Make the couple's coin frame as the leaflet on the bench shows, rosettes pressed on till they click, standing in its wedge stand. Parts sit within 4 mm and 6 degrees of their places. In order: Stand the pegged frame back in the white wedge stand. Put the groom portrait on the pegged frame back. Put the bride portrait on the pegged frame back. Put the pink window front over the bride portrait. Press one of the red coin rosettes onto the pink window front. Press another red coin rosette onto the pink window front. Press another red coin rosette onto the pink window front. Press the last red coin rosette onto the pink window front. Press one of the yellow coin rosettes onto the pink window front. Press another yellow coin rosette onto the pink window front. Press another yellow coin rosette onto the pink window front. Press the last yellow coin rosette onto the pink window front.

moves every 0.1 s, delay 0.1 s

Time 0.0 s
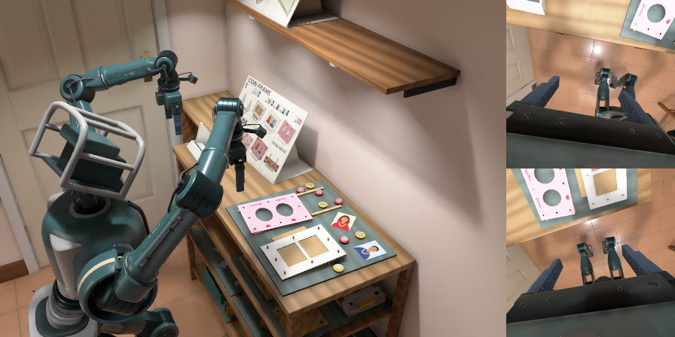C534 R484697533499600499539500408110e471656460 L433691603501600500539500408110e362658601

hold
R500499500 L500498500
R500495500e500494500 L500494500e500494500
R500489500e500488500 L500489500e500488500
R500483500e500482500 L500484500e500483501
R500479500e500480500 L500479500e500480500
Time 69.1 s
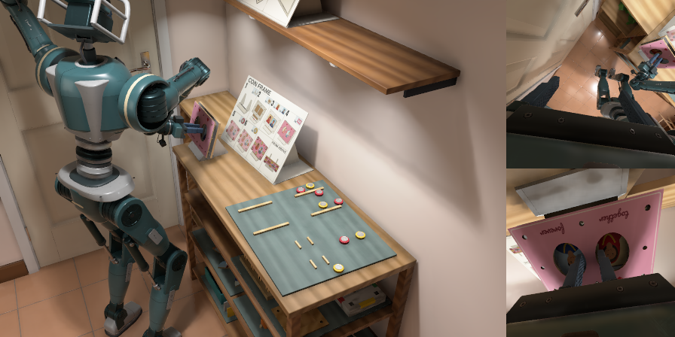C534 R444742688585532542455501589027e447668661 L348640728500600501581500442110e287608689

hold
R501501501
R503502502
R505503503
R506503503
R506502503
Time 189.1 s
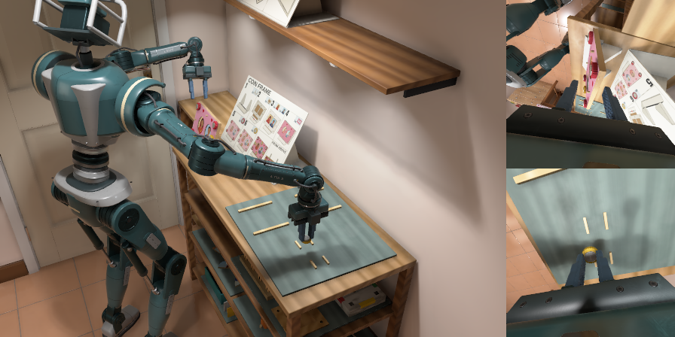C534 R539750530499600500591501541021e469671522 L442717710508585449591515539046e367679713

hold
hold
R498500509501501499500 L501500499502500501500
R496500520501502498500 L503501498505500502500
R493500535501503496500 L506501495509500504500
R490500547502503494500 L507501493512499506500
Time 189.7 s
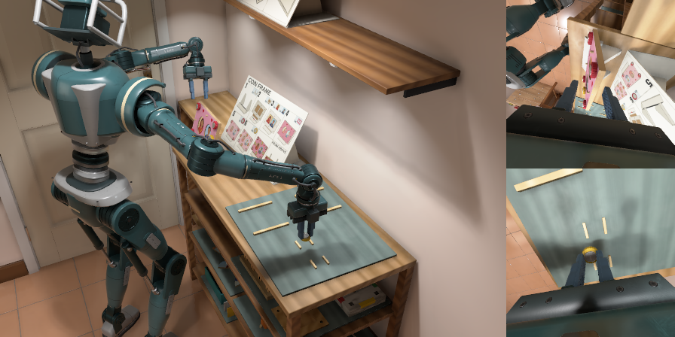C534 R538750534500600501592499540021e468671521 L443717709506587452591515539046e368678713

R488500553503504493500 L508502493513499507500
R486500556504505493500e496500497 L508501494513500507500
R486500554504505493500e500501500 L506501495510500505500
R486500555503504493500e504501503 L504500496507500503500
R484499555503504493500e507500505
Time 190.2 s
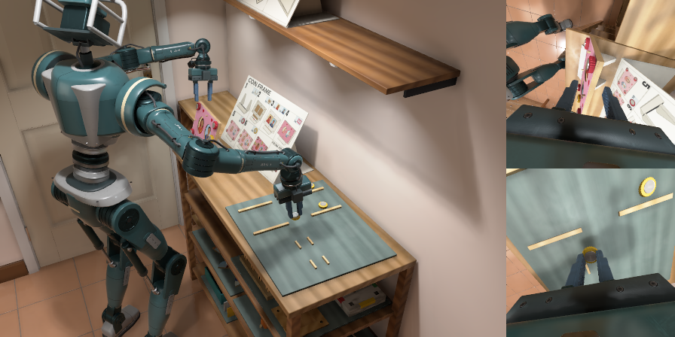C534 R531750561512599505594487533021e465670519 L447717706497596471589516543046e375673709

R483499555503505493500e511499508 L501501500
R482499553503505492500e514498511
R481499552503505492500e517499515 L500500500500500500500
R480499552503505491500e521498519
R479498552502505491500e525497524 L500500500
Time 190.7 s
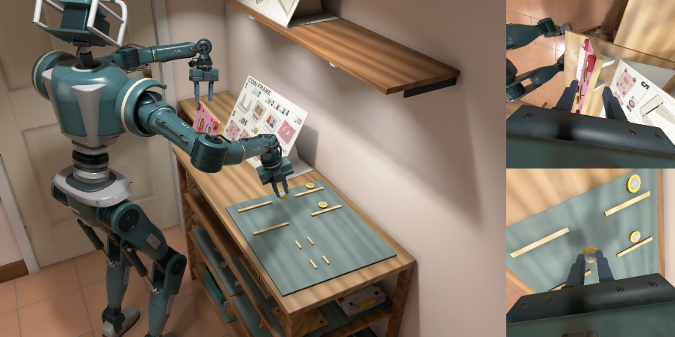C534 R522749589526596508593472524021e471670524 L447718706496596474588516544046e376673708

R476498550502505491500e528498530
R475497550503505491500e531496537
R472497548503505490500
R470496547502504490500
R466496545502504490500
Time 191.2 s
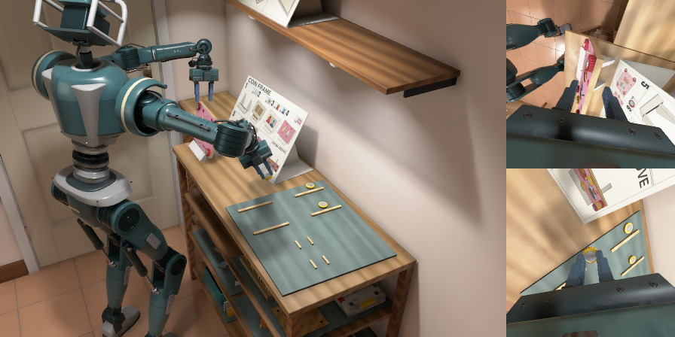C534 R509748615543590509589456515021e486668542 L447717706495596474588516544046e376673708

R465496543502504489500
R461495540502504488500
R458494537501504488500
R456493532501503488500e504512580
R454491528501501488500e493511583
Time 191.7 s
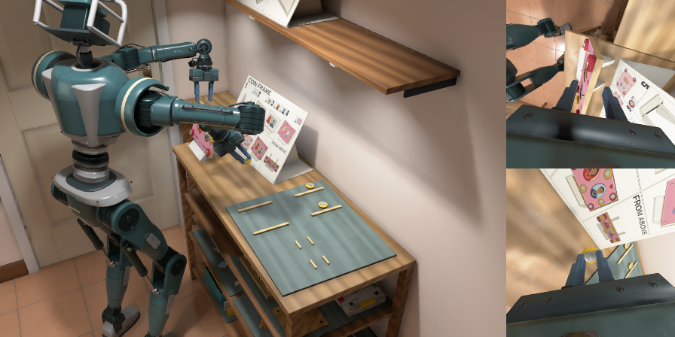C534 R489746636561579508579439508021e497671578 L447718706495596474588516544046e376673708

R452490524501500487500e484514581
R451489521501499488500e474512579
R452488520501497488500e462490587
R456487519501495488500e450469588
R459484523501493487500e439465579
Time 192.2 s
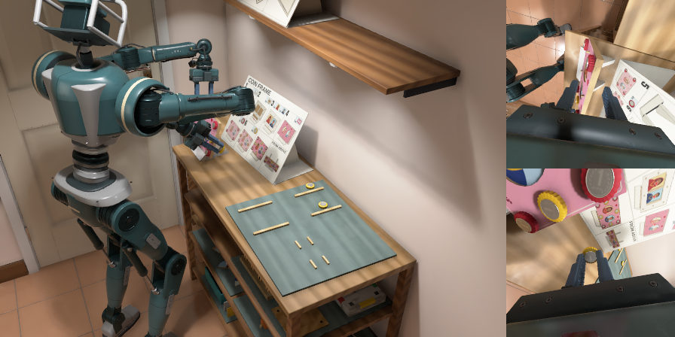C534 R464741648577563511563423507021e487675621 L447718706495596474588516544046e376673708

R459482530502491487500e433469565 Le500501500
R465481539502489488500e435468548
R474481547502487489500e440464533
R484481554502486490500e455470519
R492484555502487491500e476483508
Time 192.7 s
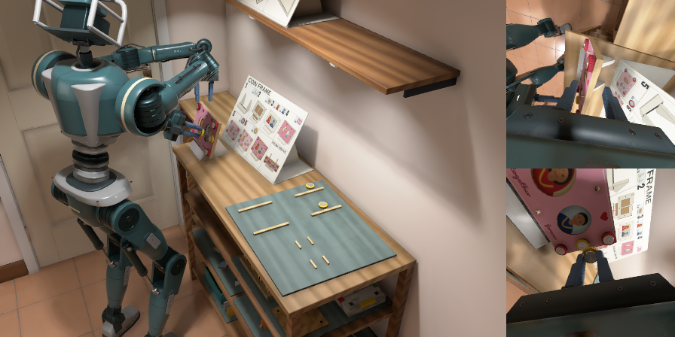C534 R445731666586543527541410513021e453657652 L447718706495596474588516544046e376673708

R498488547502490494500e489493503
R501492535502493496500e496496501
R501495520501495498500e499497500
R500499508e499499500
hold
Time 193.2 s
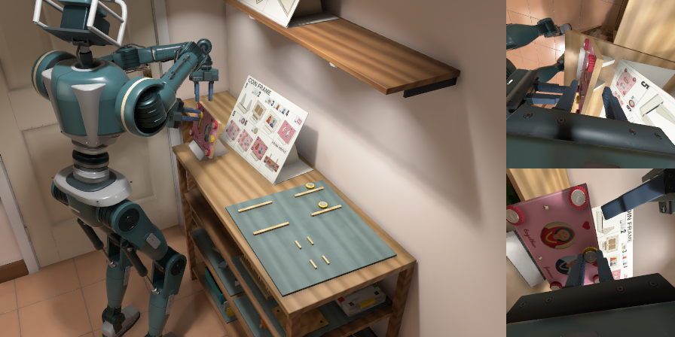C534 R443726687585533542529406516021e446652654 L447718706496596474588516544046e376673708

hold
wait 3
R501500499
L500500499
hold
hold
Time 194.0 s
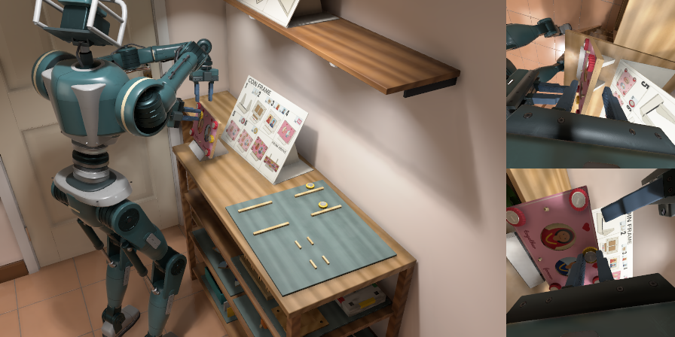C534 R443726687584533543529406516021e446651654 L447718706496596474588516544046e376673708

hold
L501503499
L502508496501500500500
L502515494500500502500
L500520492498500504490
L498525491496500507500
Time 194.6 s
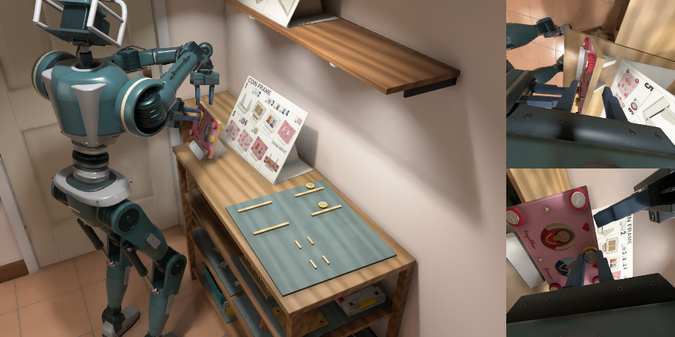C534 R443726687584533542529406516021e446651654 L448722704494596473588518544046e376674707

L497527491496500509484
L497522493497500508500
L498514496498501505500
L499507498499501503500
hold
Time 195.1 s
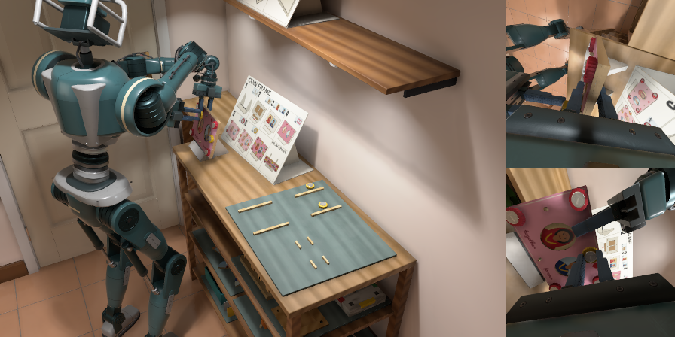C534 R443726687584533542529406516021e446651654 L447733700482593468585531542026e383679700

hold
hold
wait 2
L500500500500499500474
hold
hold
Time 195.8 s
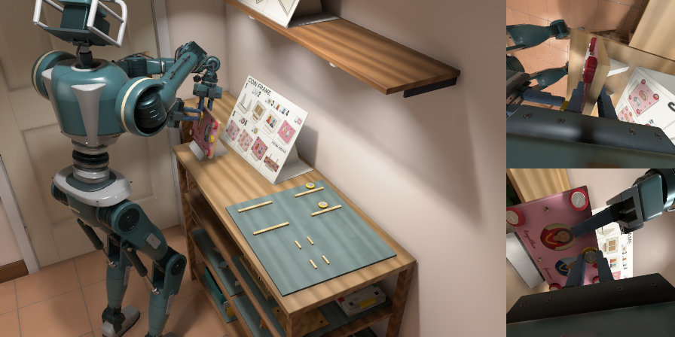C534 R443726687584533542529406516021e446651654 L447733700481593468585532543019e384679699

hold
hold
hold
hold
hold
hold
hold
hold
hold
hold
hold
hold
hold
hold
L500500500500500500500
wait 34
L500501500
L500502500
L500504500
L500506500
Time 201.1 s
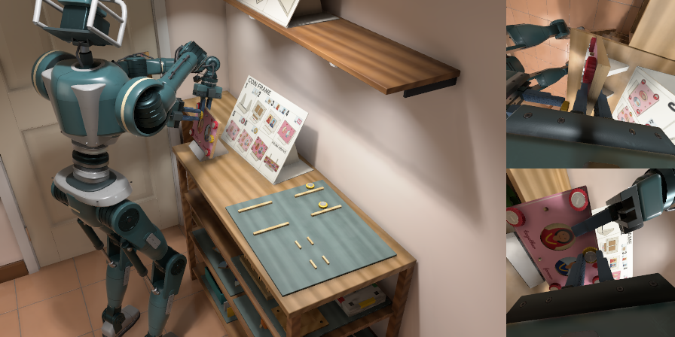C534 R443726687584533542529406516021e446651654 L447733700482593468585532542012e384679699

L500507500
L500508500500500500500
hold
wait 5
R504502503
R509503505501501500500
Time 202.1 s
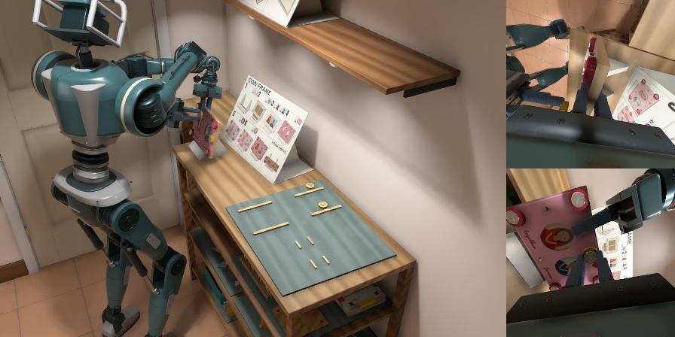C534 R443726687584533543529406516021e446651654 L447733700482593467585532542012e384679698

R512504505
R511505505
R509504505
R507503504
R504502502
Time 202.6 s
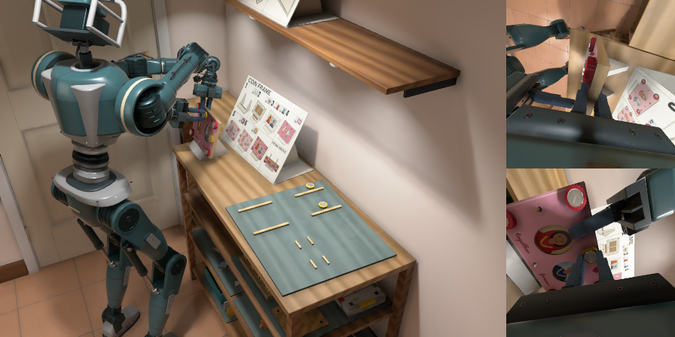C534 R448727689585533542529405514021e448652653 L447733700482593467585532542012e384679698

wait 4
R501501501
R501501502
hold
hold
hold
R503501502
R506502504
R510504505
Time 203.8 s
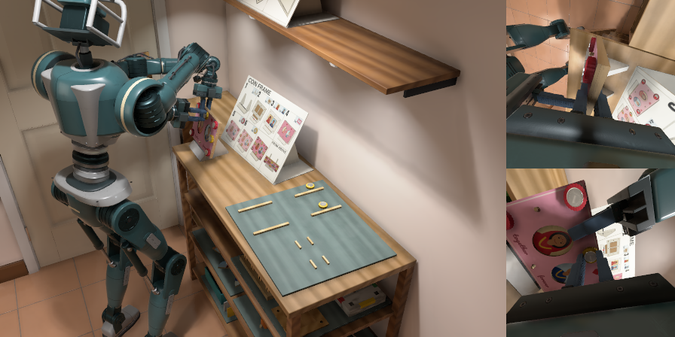C534 R448728690585533542529406515021e449652653 L447733700482593467585532542012e384679698

R513505507
R513506507
R513506507
hold
R511506506
